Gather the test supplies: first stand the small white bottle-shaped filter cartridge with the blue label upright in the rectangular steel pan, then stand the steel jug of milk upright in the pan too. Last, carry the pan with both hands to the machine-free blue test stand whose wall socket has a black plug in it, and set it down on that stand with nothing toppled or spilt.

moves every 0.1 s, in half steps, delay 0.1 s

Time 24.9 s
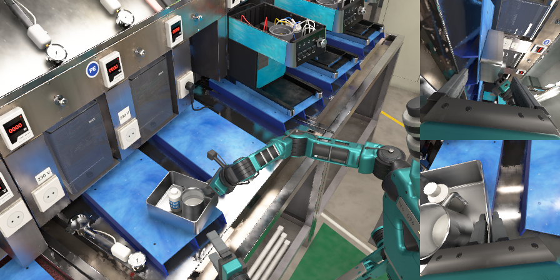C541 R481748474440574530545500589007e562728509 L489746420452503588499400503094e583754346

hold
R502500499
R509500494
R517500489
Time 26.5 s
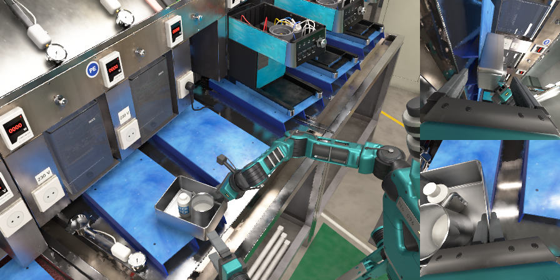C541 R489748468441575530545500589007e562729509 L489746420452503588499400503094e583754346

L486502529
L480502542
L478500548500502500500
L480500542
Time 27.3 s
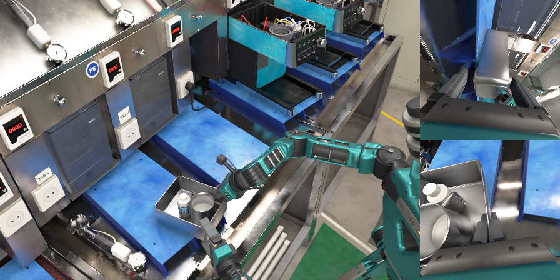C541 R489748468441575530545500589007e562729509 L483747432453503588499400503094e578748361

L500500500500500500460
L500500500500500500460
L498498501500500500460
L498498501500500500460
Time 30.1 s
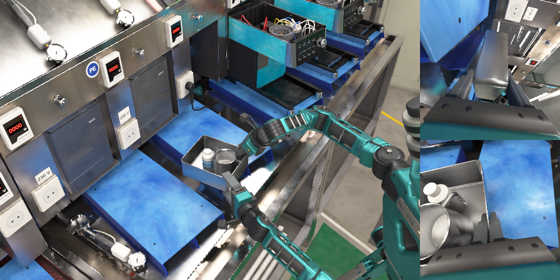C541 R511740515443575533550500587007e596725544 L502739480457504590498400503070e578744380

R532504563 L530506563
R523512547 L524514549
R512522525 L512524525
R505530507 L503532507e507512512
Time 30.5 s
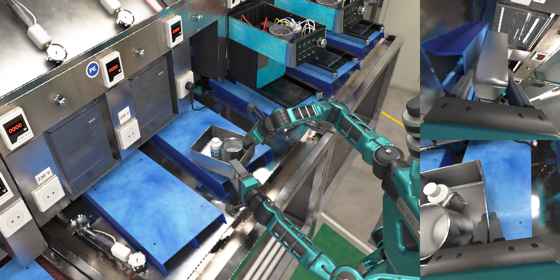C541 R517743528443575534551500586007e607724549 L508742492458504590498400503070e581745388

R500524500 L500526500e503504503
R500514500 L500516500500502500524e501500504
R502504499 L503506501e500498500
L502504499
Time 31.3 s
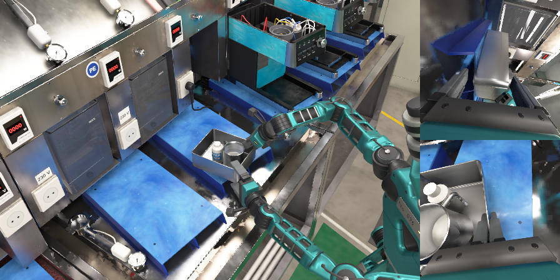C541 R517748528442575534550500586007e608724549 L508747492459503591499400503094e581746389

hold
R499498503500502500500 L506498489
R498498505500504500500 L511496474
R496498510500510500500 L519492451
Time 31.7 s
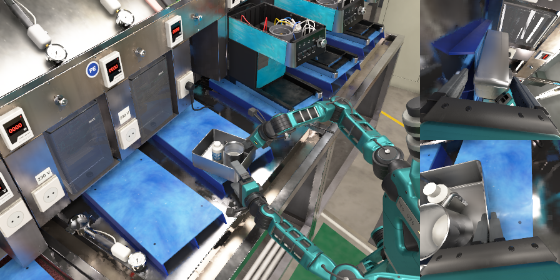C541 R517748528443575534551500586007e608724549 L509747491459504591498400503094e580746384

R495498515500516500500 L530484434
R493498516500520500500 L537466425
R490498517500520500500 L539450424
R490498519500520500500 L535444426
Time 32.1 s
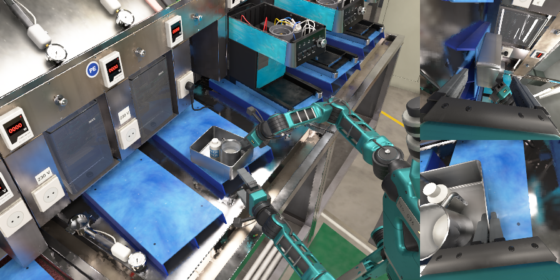C541 R515748531447575540560500580007e604725548 L515741476458503591498400503094e575735360

R490498519500520500500 L530446434
R491498516500518500500 L523458454
R493498514500516500500 L515474473
R493498509500512500500 L507488486
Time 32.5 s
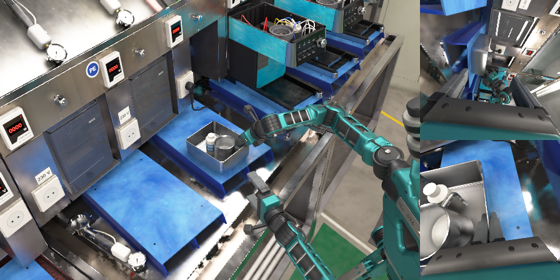C541 R513748535453575547571500570007e599726546 L521732464458504591498400503094e576723347

R496500506500508500521
hold
R500500500
hold
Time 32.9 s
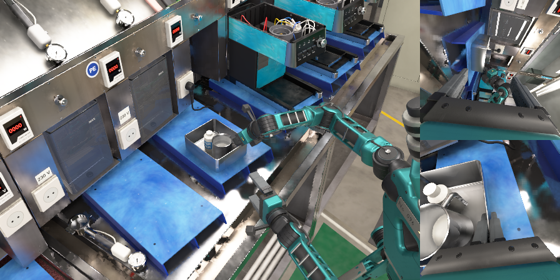C541 R512748536455574550574500567016e598727545 L522731463459504591498400503094e576723347

hold
R500500500
hold
hold
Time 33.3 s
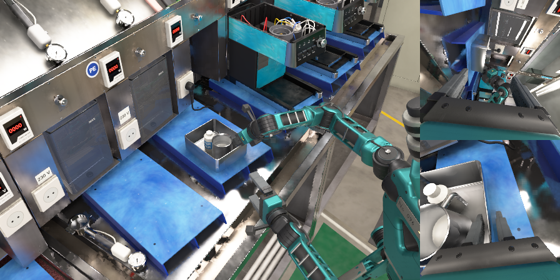C541 R512748537455574550574500567028e598727545 L522731463459504591498400503094e576723347

R503488497
R509472490
R516450481
R524430473e485482495
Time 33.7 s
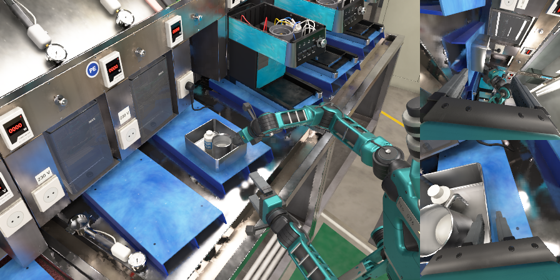C541 R514744535455574550574500567028e597726545 L522731463459504591498400503094e576723347

R533418463
R539416457
R533432463e483470490 Le499500498
R525450471e498452494
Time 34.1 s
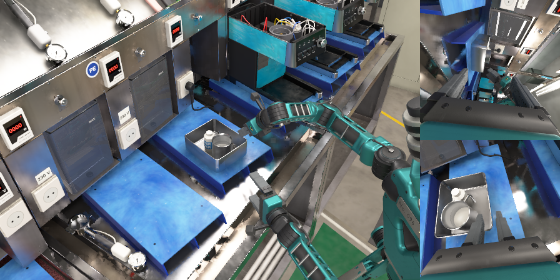C541 R521726527455574549574500567028e593721542 L522731463459504591498400503094e576723347

R523458476e508442499
R520464481e510450498
R516470485e507460497
R509482490e506474498
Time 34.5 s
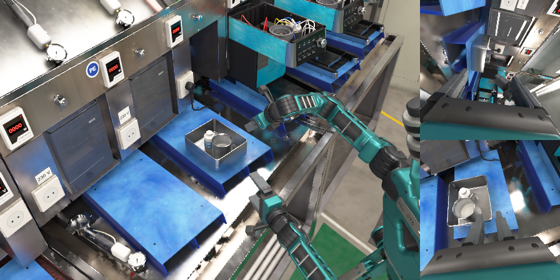C541 R525718522455574550574500567028e595710542 L522731463459503591498400503094e576723347

hold
R500498500
R500500500
hold
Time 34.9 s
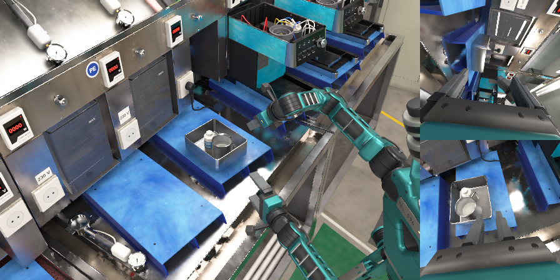C541 R526716521455575549574500567028e595708542 L522731463459504591498400503094e576723347

hold
hold
hold
hold
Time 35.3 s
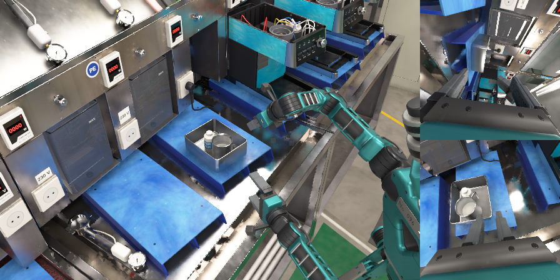C541 R526716521455575549574500567028e595709542 L522731463459504591498400503094e576723347

hold
hold
hold
hold
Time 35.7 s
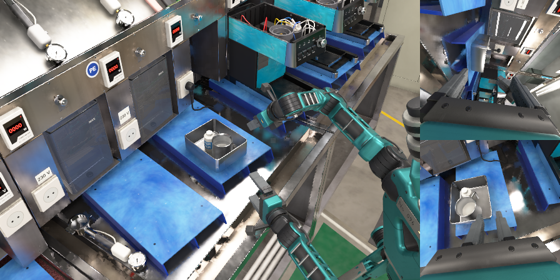C541 R526716521455575549574500567028e595709542 L522731463459504591498400503094e576723347

hold
hold
hold
hold
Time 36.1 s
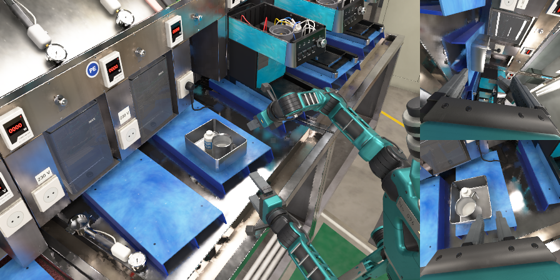C541 R526716521455575549574500567028e595709542 L522731463459504591498400503094e576723347

done
